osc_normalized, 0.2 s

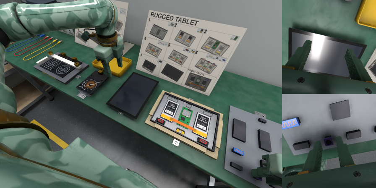R 362 -284 837, 1 0 -100, 1 -100 0, 28. L 455 320 934, 0 0 -100, 100 1 0, 66. Base. Camera 175 36 1264, 53 29 -80, 49 -87 0

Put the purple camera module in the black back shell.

[0.005, 0.000, -0.034, 0.000, 0.000, 0.000, 0.49, 0.000, 0.000, 0.000, 0.000, 0.000, 0.000, -0.20, 0.000, 0.000, 0.000]
